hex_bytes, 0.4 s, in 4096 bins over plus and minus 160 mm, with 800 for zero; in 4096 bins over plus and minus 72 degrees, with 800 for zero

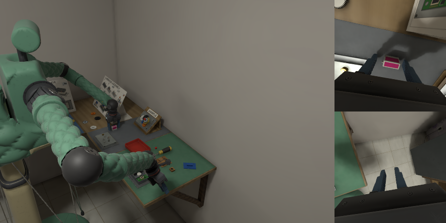R 30 1001 955, 45 89 -7, 51 -33 -80, 25. L -383 1157 1757, 0 100 0, 82 0 57, 70. Base. Camera 1177, 2 49 87, 100 -4 0

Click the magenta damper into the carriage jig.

800800800800800800C7B8048047FE804804800F87800800800
